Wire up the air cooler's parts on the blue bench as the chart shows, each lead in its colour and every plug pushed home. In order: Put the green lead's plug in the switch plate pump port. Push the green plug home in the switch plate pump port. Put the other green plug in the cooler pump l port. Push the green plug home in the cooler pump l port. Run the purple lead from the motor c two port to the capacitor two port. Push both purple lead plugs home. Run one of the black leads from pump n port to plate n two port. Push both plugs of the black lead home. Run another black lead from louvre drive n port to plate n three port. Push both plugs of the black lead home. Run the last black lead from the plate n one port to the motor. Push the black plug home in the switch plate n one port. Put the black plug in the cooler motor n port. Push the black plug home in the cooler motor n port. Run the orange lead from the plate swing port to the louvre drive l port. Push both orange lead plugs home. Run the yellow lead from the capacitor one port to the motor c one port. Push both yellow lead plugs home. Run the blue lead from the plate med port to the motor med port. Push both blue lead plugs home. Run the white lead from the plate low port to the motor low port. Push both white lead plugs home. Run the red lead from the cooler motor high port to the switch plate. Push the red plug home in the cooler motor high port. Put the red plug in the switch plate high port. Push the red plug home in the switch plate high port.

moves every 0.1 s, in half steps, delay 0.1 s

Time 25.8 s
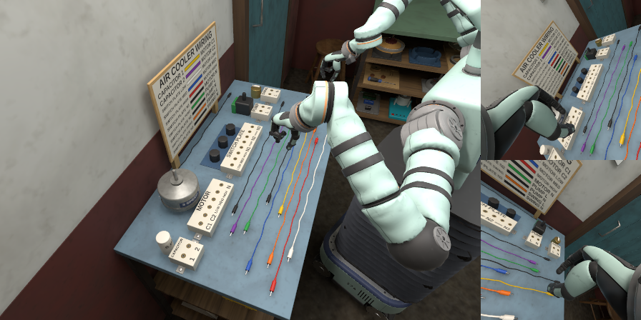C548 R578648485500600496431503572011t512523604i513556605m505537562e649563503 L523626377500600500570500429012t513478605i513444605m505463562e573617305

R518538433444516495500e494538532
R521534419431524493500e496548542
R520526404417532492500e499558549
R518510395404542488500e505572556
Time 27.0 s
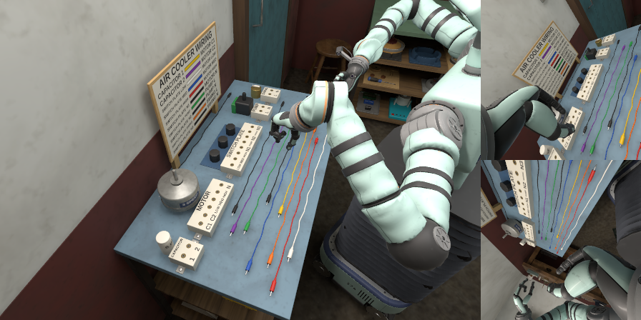C548 R569625445425464444498586448011t512523604i513557605m505537562e655603529 L523626377500600500570500429012t513478605i513444605m505463562e573617305

R471464667342586451500e547592519
R496506678346586454500e550580515
R525542670352584460500e551578509
R551570655361584464500e552574504
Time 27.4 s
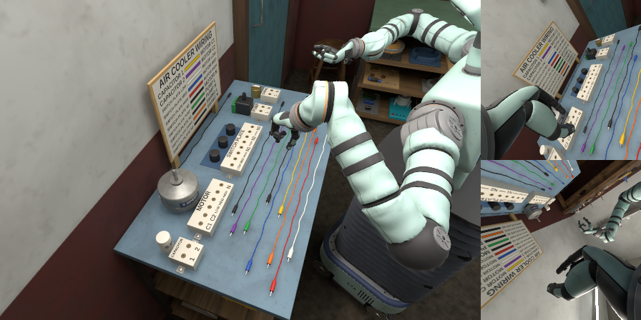C548 R560618482408493539461495408011t512523604i513557605m505537562e665621534 L523626377500600500570500429012t513478605i513444605m505463562e573617305

R573586633373582466500
R592594608388580469500
R604592584405578472500e550552494
R608584563419572473500e545546491
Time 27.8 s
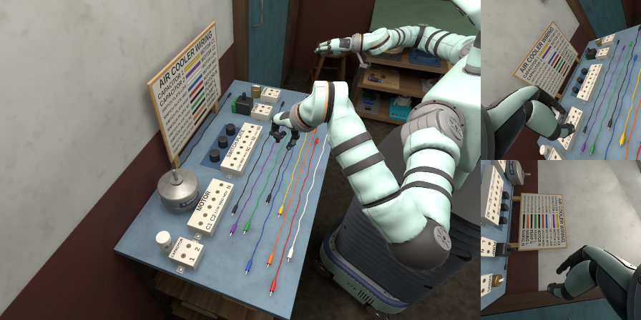C548 R576639512450567555414453479011t512523604i513557605m505537562e678634534 L523626377500600500570500429012t513478605i513444605m505463562e573617305

R606572545434566474500e543538492
R602558533446560476500e539530490
R592546523459552477500e535524489
R580534515470544479500e529520492
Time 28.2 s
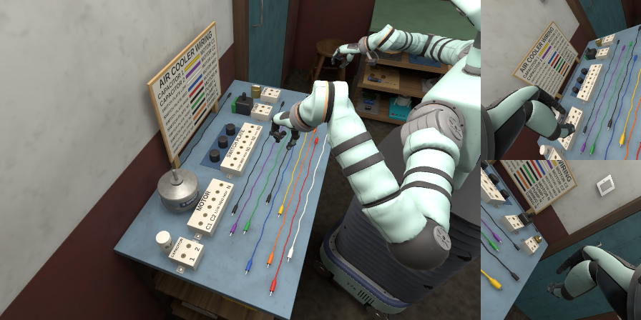C548 R599656522487595527413476543011t512523604i513557605m505537562e689643533 L523626377500600500570500429012t513478605i513444605m505463562e573617305

R567526511477536484500e525514493
R555518510483526487500e519512494
R540510506490518490500e513508495
R525506503495512493500e506502499
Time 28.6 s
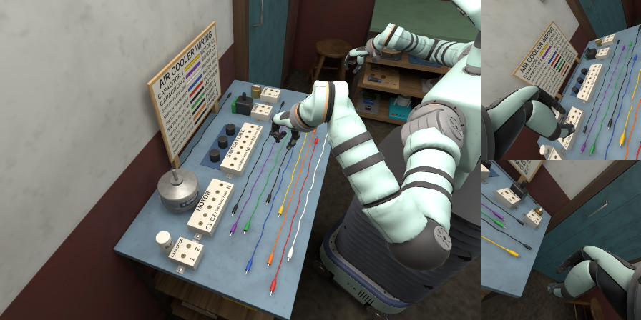C548 R615663525504600508427497569011t512523604i513557605m505537562e696647531 L524626377500600500570500429012t513478605i513444605m505463562e573617305

R513500502497506496500e502500500
hold
hold
hold
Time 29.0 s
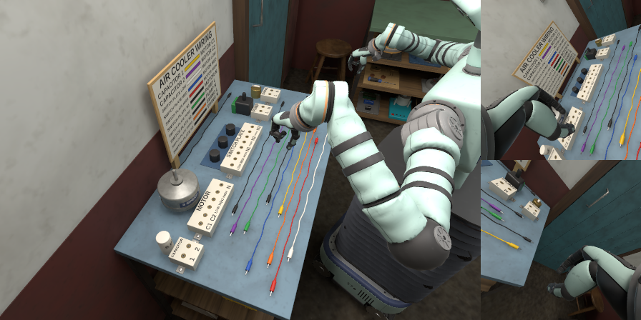C548 R617664525506600506430500572011t512523604i513557605m505537562e696647531 L524626377500600500570500429012t513478605i513444605m505463562e573617305

L502498500
L500506500500498498500e496510501
L496520499501494496500e491522506
L492534502501490494500e489534506
L491548506500490492500e482546512
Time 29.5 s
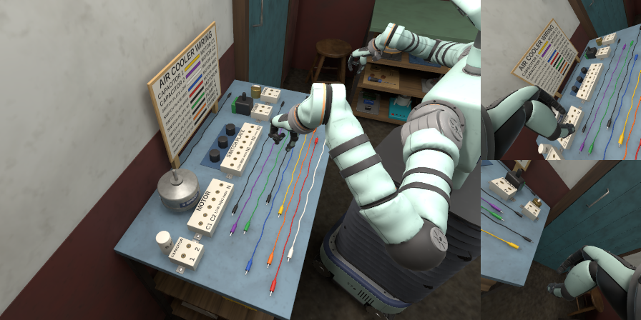C548 R618664525506600506430500572011t512523604i513557605m505537562e696647531 L523629377503600500573498431012t513478605i513444605m505463562e572621306

L491560516502490489500e478558521
L489570529502488487500e471564528
L493576546500490488500e463572540
L498576564498494488500e455576553
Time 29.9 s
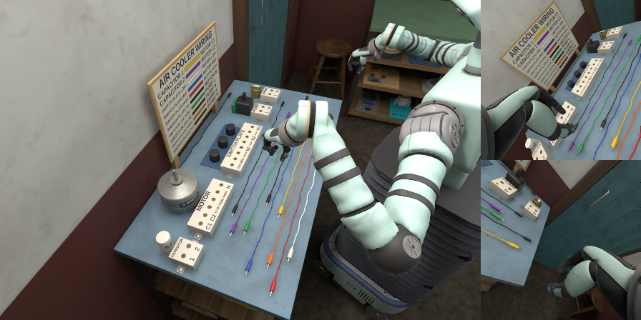C548 R617664525506600506430500572011t512523604i513557605m505537562e696647531 L520644382512599502578492438012t513478605i513444605m505463562e566636312

L506572582498496490500e450572567
L513564599497500494500e446566578
R502498500 L520554612496504499500e442556591
L527540619497508505500e444546600
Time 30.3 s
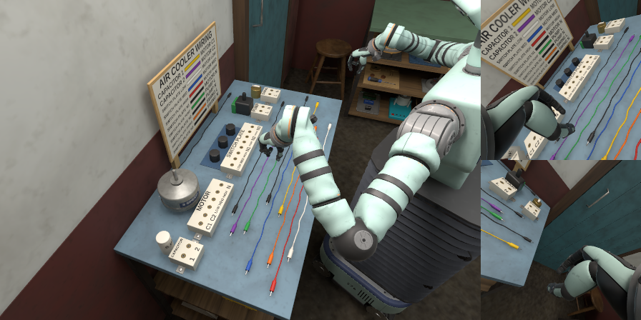C548 R617664525507600506430500572011t512523604i513557605m505537562e696647531 L521661401518598499578485439012t513478605i513444605m505463562e553649329

L535524619498510511500e449538604
L541510616499510515500e453526605
L543500608499512516500e459512602
L543492594500512518500e467502592
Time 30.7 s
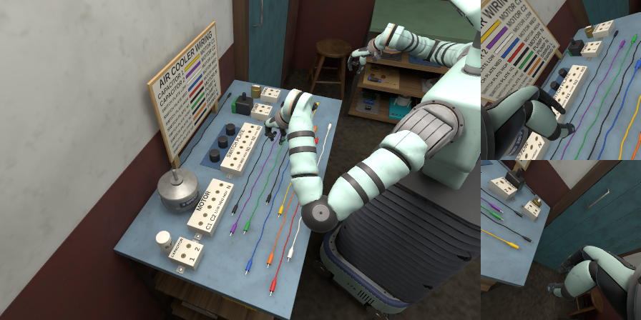C548 R617664525507600506430500572011t512523604i513557605m505537562e696647531 L528666427510599494574488434012t513478605i513444605m505463562e542654351

L540488578501510518500
L533486563503510516500
L527488546503508514500
L517490525502504510500e492494530
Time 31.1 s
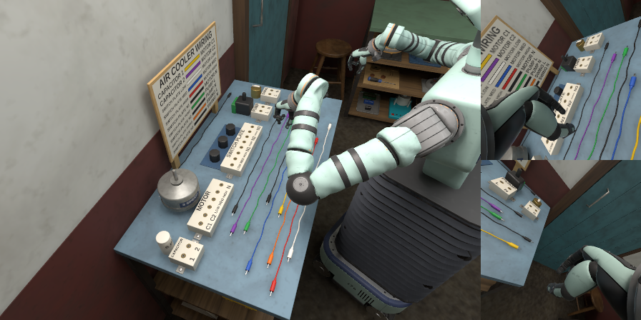C548 R617664525506600506430500572011t512523604i513557605m505537562e696647531 L534664444497600493570497428012t513478605i513444605m505463562e537653366

L508492511e496494513
hold
hold
hold
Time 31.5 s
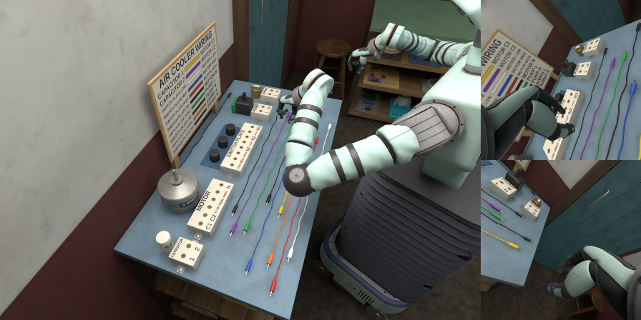C548 R617664525506600506430500572011t512523604i513557605m505537562e696647531 L536664447493600494569500428012t513478605i513444605m505463562e537652367

hold
hold
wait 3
B500502504
B500506515
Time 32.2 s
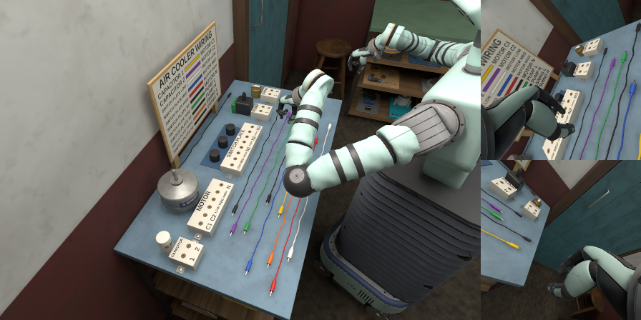C548 R617664525506600506430500571011t512523604i513557605m505537562e695647530 L536664446494600494570500428012t513478605i513444605m505463562e537652366

L499498496 B500513530
B499519544
B499524555
B499528563
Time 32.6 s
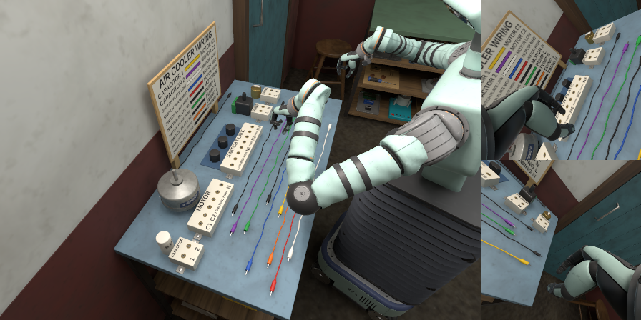C548 R601664516506600507423500564011t512523604i513557605m505537562e682647529 L528664428494600493577500436012t513478605i513444605m505463562e537652353

B499530568
B498530568
B498528564
B499524556
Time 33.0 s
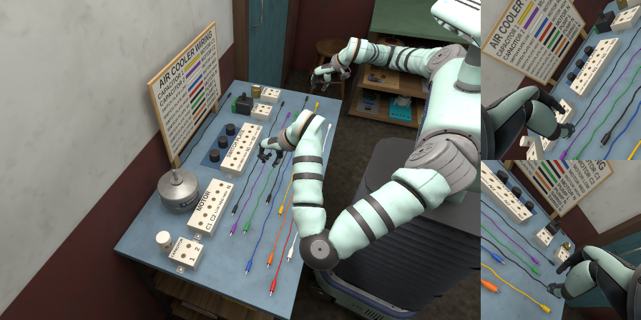C548 R571664491504600508412500547011t512523604i513557605m505537562e648647521 L517664390496600492588500452012t513478605i513444605m505463562e542652319

B500519545
B500514531
B500507516
hold
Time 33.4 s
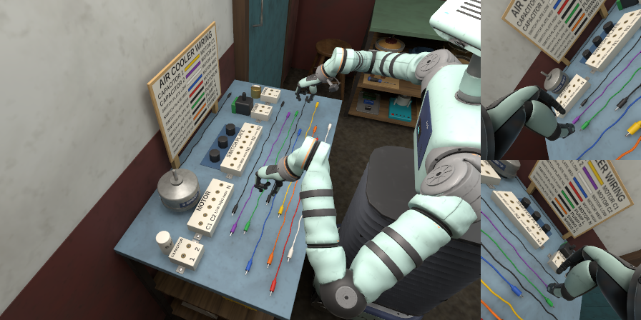C548 R556664473503600509407500536011t512523604i513557605m505537562e626647512 L515664367497600492593500463012t513478605i513444605m505463562e549652297

hold
hold
hold
hold
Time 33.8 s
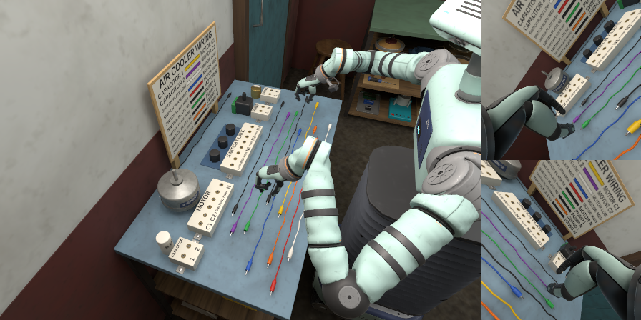C548 R556664474503600508406500535011t512523604i513557605m505537562e625647511 L515664368497600492593500464012t513478605i513444605m505463562e550652296

R502500498e500484508 L502500498e494482491
R502512500e502438530 L502510502e479430465
R502522500e499418537 L502522502e474404458
R500520502e497430527 L500522498e480418469
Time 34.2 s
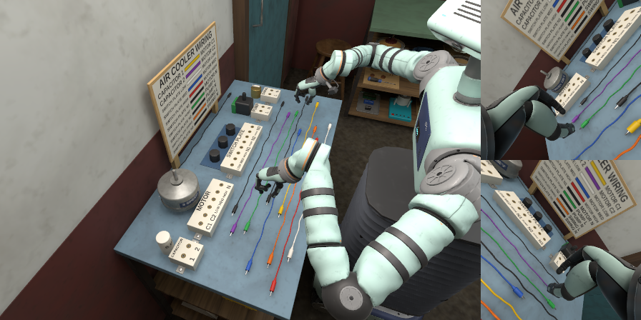C548 R556667473503600509406500535011t512523604i513557605m505537562e625637516 L515667368496600491593500464012t513478605i513444605m505463562e546640290

R502506502e499444516 Le489436484
Re501464506 L504494497
Le500484500
hold
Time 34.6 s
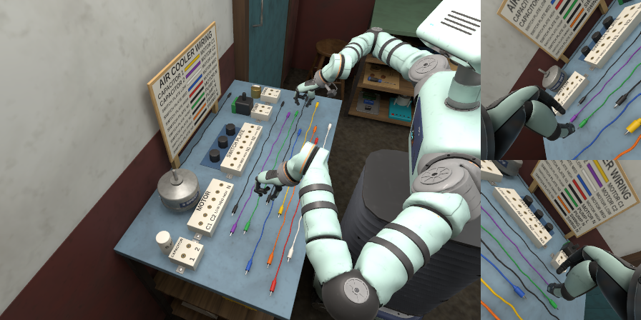C548 R556668474503600509406500535011t512523604i513557605m505537562e625628519 L515668367497600492593500464012t513478605i513444605m505463562e545630288

hold
R500508498504500497500
R502522498509500496500
R503540495517500495500
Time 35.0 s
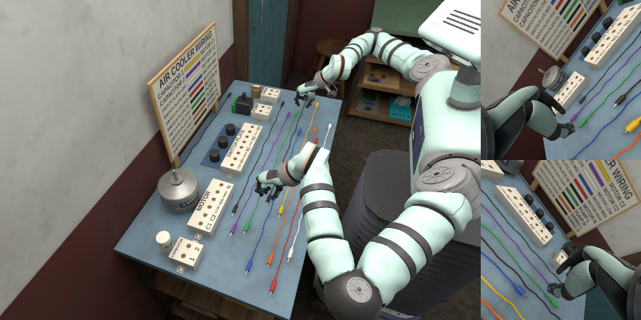C548 R556671473505599512406500535011t512523604i513557605m505537562e624630518 L515668367497600492593500464012t513478605i513444605m505463562e545630288

R503554493523500491500
R503560493524502489500
R505560493525502491500
R503546495519500494500
